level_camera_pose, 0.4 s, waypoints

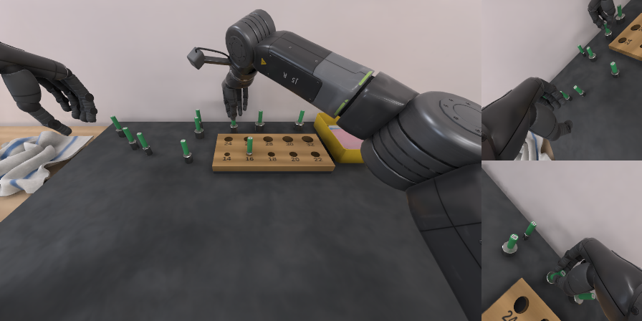R -27 235 460, 0 100 0, -30 0 95, 4, tips 16 35 124, 21 54 125, 3 55 126, -13 49 122, -28 51 109. L -308 153 269, 0 100 0, -20 0 -98, 31, tips 15 -24 124, 21 -70 125, 4 -70 126, -13 -70 122, -28 -73 109. Base. Head 0 22. Camera 305, 0 68 73, 100 0 0
R493559365500600500470500595004t500500500i500500500m500500500r500500500l500500500 L423538317500600500480500402031t500500500i500500500m500500500r500500500l500500500 B500500500 E500500

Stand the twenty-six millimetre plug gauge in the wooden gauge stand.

R493554365500600500470500596000t499508498i500497498m501494497r500501500 L423538317500600500480500402032i500501500m500499500 B500499500 E500501
